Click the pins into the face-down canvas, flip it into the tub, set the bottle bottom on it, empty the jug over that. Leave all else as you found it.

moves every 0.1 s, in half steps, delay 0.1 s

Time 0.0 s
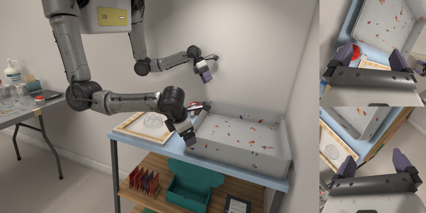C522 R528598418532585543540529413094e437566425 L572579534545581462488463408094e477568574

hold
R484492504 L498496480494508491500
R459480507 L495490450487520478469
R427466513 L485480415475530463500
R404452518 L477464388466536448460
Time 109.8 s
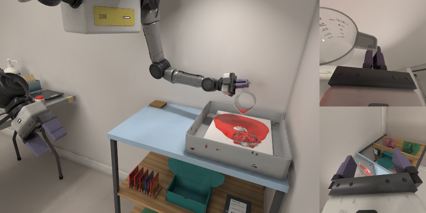C522 R432582368563573474432568527094e350486376 L606566483580478445514417554006e504567556

hold
hold
hold
hold
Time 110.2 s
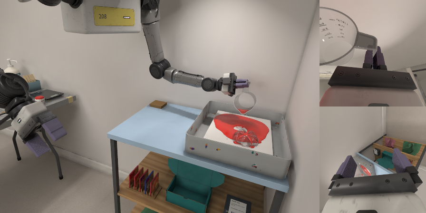C522 R432582368563573474432568527094e350486376 L606566483580478445514417554006e504567556

hold
hold
hold
hold
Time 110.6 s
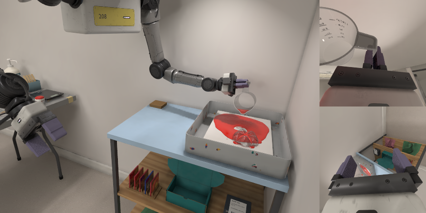C522 R432582368563573474432568527094e350486376 L606566483580478445514417554006e504567556

hold
hold
L489504498515502494500
L479508499535502490500
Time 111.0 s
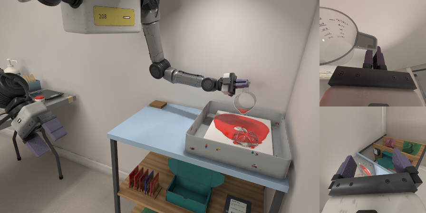C522 R432582368563573474432568527094e350486376 L606566483580478444514416553006e504567556

L467514501554500486500
L462516503565498481500
L455520508571498480500
L452520515571496480500
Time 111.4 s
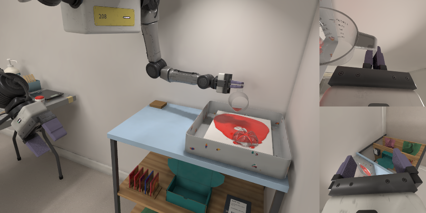C522 R432582368563573474432568527094e350486376 L599569483578493438503401515006e498568560

L450522522571494478500
L449522526571494478500
L448522532573492479500
L447524537573492479500
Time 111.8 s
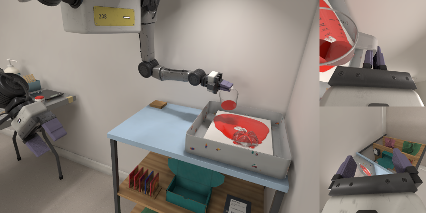C522 R432582368563573474432568527094e350486376 L588573488581513443488408462006e487568563

L443526540571492480500
L443526546572492482500
L442528552572492484500
L441530557572494484500e421484504
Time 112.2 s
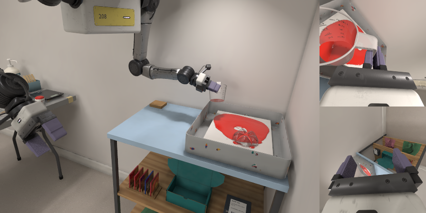C522 R432582368563573474432568527094e350486376 L576579497587527459481443420006e472567564

L437536564566500485500e421476514
L432544571559504489500
L435558574538512497500
L440572569515520505500
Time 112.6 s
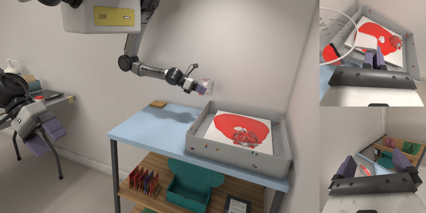C522 R432582368563573474432568527094e350486376 L562587511590534473476487404006e455561568

L456586559504522507500
L469596546502518508500
L483594526501512506500
L493586514
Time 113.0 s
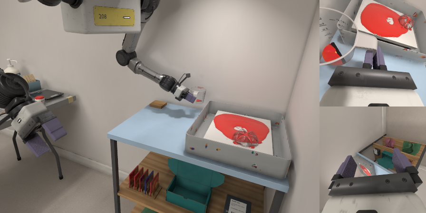C522 R432582368563573474432568527094e350486376 L553608523583540462463489408006e450555577

L499574504
L498562500
L500540500
L500522500502500500523
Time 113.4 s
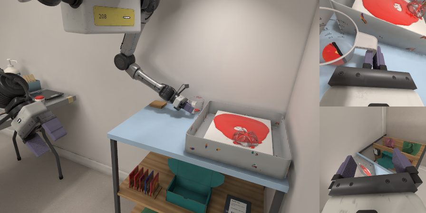C522 R432582368563573474432568527094e350486376 L553621524583540461462489408006e450559568

hold
L500502500
hold
hold
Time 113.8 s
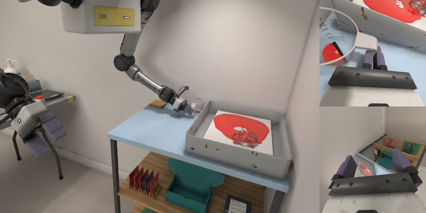C522 R432582368563573474432568527094e350486376 L553622524583540461462490408012e450560565

hold
hold
hold
hold
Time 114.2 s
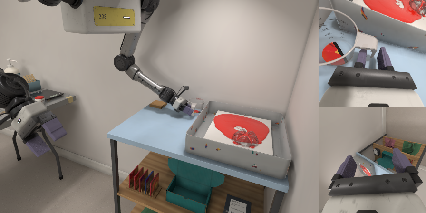C522 R432582368563573474432568527094e350486376 L553622524583540461462490408029e450560565

hold
L489494507
L476488512
L461484519
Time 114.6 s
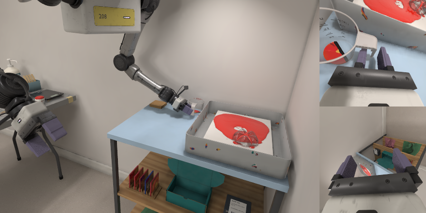C522 R432582368563573474432568527094e350486376 L551621525583540461462490408029e447559566

L455476520
L453460521
L457446520
L459432520
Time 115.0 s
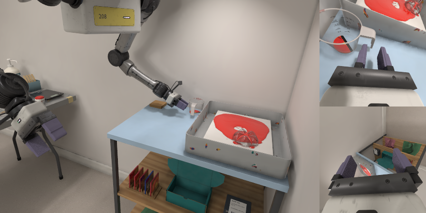C522 R432582368563573474432568527094e350486376 L542615529583541461462490408029e440554569

L465422518
L471432515
L480450511
L490474502
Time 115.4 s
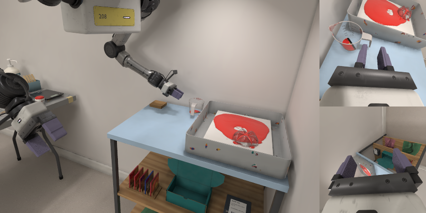C522 R432582368563573474432568527094e350486376 L535600533583541462462490408029e432543580

L498492500
hold
hold
hold
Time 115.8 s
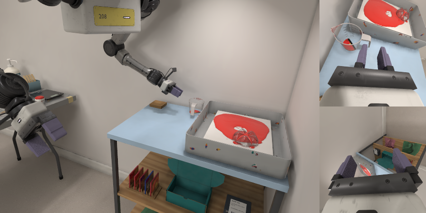C522 R432582368563573474432568527094e350486376 L534598533583541461462490408029e431541582

hold
hold
hold
hold
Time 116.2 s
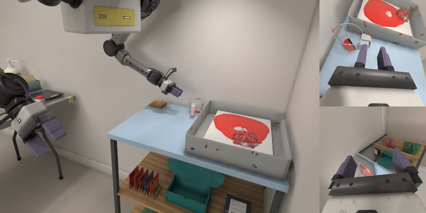C522 R432582368563573474432568527094e350486376 L534598533583540461462490408029e431541582

hold
hold
hold
hold
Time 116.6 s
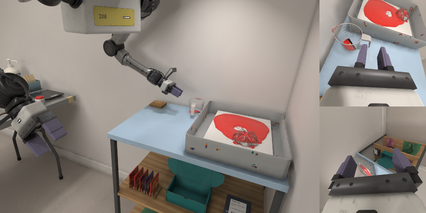C522 R432582368563573474432568527094e350486376 L534598533583540461462490408029e431541582

hold
hold
hold
hold
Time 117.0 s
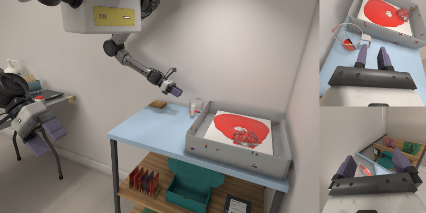C522 R432582368563573474432568527094e350486376 L534598533583540461462490408029e431541582

done
